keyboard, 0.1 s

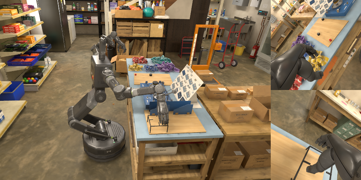R 245 847 1094, 13 99 11, 9 9 -99, 82, tips 15 -2 124, 21 95 125, 4 95 125, -12 96 122, -27 93 108. L -147 718 2226, 0 100 1, -94 0 35, 53, tips 15 -13 124, 24 -81 125, 6 -81 125, -10 -40 66, -22 -39 59. Base. Camera 962, 2 49 87, 100 -3 0

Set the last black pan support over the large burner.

R> x1
